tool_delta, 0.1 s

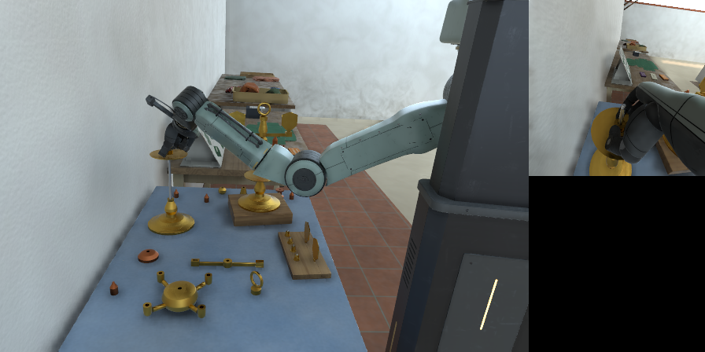R -280 360 1118, -47 87 14, 18 -6 98, 6, tips 25 38 129, 24 74 131, 8 54 76, -13 52 68. Base. Camera 602, 2 35 94, 100 -5 0

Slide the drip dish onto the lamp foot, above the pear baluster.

R475497544500500500494t502516492i503484492m500499501r500500500 B500500500
